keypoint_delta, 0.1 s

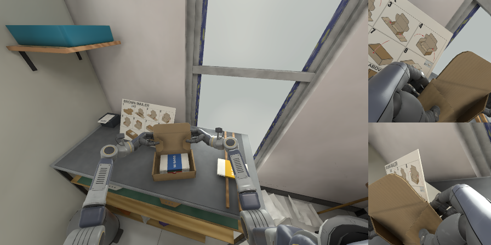R 18 506 495, -95 31 -8, -9 -2 100, 20, tips 16 30 122, 20 66 124, 4 66 124, -13 67 121, -28 66 110. L -149 507 480, 95 31 8, 8 2 -100, 20, tips 16 -32 122, 21 -66 124, 4 -66 124, -13 -68 121, -28 -68 109. Base. Camera 1510, 0 62 79, 100 0 0

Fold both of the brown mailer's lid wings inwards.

R518500499499499505500500496t500501500i500497500m500500500r500500500l500500500 L482500496499499505500500496t500497500i500501500m500499500r500499500l500500500 B500500500
